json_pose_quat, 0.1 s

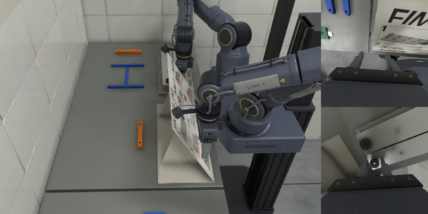R 272 -170 933, -1 0 -100, -29 -96 0, 36. L 252 327 1044, 0 0 -100, 0 -100 0, 65. Base. Camera 405 976 1759, -2 -76 -65, -100 3 0
{"right": {"position": [0.272, -0.170, 0.933], "rotation": [0.001, -0.990, 0.144, 0.003], "gripper": 0.036}, "left": {"position": [0.252, 0.327, 1.044], "rotation": [0.001, 1.000, 0.001, -0.001], "gripper": 0.065}, "base": [0.000, 0.000, 0.000]}

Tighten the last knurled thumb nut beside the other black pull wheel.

{"right": {"position": [0.272, -0.170, 0.932], "rotation": [0.001, -0.997, -0.082, 0.003]}}
